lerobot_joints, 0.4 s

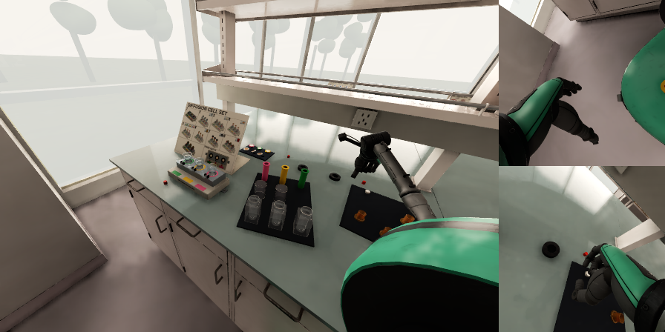R joints 7 59 33 74 24 -82 43, 363 -763 944, 1 1 -100, 22 -97 -1, 17, tips 17 24 106, 17 70 108, 6 43 74, -10 40 66, -21 39 60. L joints -25 9 0 60 3 0 -4, 131 312 419, -13 16 -98, -99 7 14, 96, tips 15 12 123, 21 -106 124, 4 -106 125, -13 -107 122, -28 -104 102. Torso joints 269. Base. Head -32 28. Camera 122 -49 1343, 70 -47 -54, -53 -85 5
{"right_j1.pos": 6.8, "right_j2.pos": 59.3, "right_j3.pos": 32.6, "right_j4.pos": 74.1, "right_j5.pos": 24.2, "right_j6.pos": -81.8, "right_j7.pos": 43.1, "right_grip.pos": 18, "right_thumb_x.pos": 16.9, "right_thumb_y.pos": 24.3, "right_thumb_z.pos": 106.2, "right_index_x.pos": 16.8, "right_index_y.pos": 69.8, "right_index_z.pos": 108.0, "right_middle_x.pos": 6.5, "right_middle_y.pos": 43.3, "right_middle_z.pos": 74.1, "right_ring_x.pos": -9.9, "right_ring_y.pos": 40.0, "right_ring_z.pos": 66.1, "right_little_x.pos": -21.0, "right_little_y.pos": 38.7, "right_little_z.pos": 59.7, "left_j1.pos": -24.6, "left_j2.pos": 9.5, "left_j3.pos": 0.4, "left_j4.pos": 59.5, "left_j5.pos": 3.4, "left_j6.pos": -0.2, "left_j7.pos": -4.1, "left_grip.pos": 100, "left_thumb_x.pos": 15.0, "left_thumb_y.pos": 12.0, "left_thumb_z.pos": 123.1, "left_index_x.pos": 21.1, "left_index_y.pos": -105.7, "left_index_z.pos": 124.2, "left_middle_x.pos": 4.0, "left_middle_y.pos": -106.2, "left_middle_z.pos": 125.3, "left_ring_x.pos": -12.5, "left_ring_y.pos": -106.9, "left_ring_z.pos": 121.5, "left_little_x.pos": -28.1, "left_little_y.pos": -104.4, "left_little_z.pos": 102.2, "t1.pos": 268.7, "forward.pos": 0.0, "left.pos": 0.0, "turn_left.pos": 0.0, "pan.pos": -32.0, "tilt.pos": 28.1}

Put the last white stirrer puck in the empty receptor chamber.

{"right_j1.pos": 4.1, "right_j2.pos": 58.6, "right_j3.pos": 37.5, "right_j4.pos": 61.8, "right_j5.pos": 25.2, "right_j6.pos": -69.9, "right_j7.pos": 34.1, "right_grip.pos": 18, "right_thumb_x.pos": 16.2, "right_thumb_y.pos": 23.8, "right_thumb_z.pos": 106.2, "right_index_x.pos": 16.6, "right_index_y.pos": 69.8, "right_index_z.pos": 107.9, "right_middle_x.pos": 6.5, "right_middle_y.pos": 43.3, "right_middle_z.pos": 74.2, "right_ring_x.pos": -9.9, "right_ring_y.pos": 40.1, "right_ring_z.pos": 66.2, "right_little_x.pos": -20.7, "right_little_y.pos": 38.7, "right_little_z.pos": 59.8, "left_j1.pos": -24.6, "left_j2.pos": 9.5, "left_j3.pos": 0.4, "left_j4.pos": 59.5, "left_j5.pos": 3.4, "left_j6.pos": -0.2, "left_j7.pos": -4.1, "left_grip.pos": 100, "left_thumb_x.pos": 15.0, "left_thumb_y.pos": 12.0, "left_thumb_z.pos": 123.1, "left_index_x.pos": 21.1, "left_index_y.pos": -105.7, "left_index_z.pos": 124.2, "left_middle_x.pos": 4.0, "left_middle_y.pos": -106.2, "left_middle_z.pos": 125.3, "left_ring_x.pos": -12.6, "left_ring_y.pos": -106.9, "left_ring_z.pos": 121.5, "left_little_x.pos": -28.2, "left_little_y.pos": -104.4, "left_little_z.pos": 102.2, "t1.pos": 268.7, "forward.pos": 0.0, "left.pos": 0.0, "turn_left.pos": 0.0, "pan.pos": -32.0, "tilt.pos": 28.1}
